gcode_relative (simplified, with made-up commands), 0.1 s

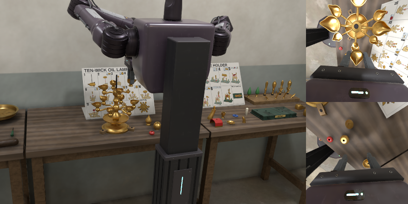R 369 -154 920, 0 1 -100, 79 -61 0, 62. L 417 52 1047, 0 0 -100, 100 -1 0, 39. Base. Camera -1130 516 1536, 87 -34 -35, -34 -94 6

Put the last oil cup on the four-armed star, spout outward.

T2 G91 G1 X-1.2 Y2.9 Z-0.9 A0.0 B0.0 C0.0 S30.1
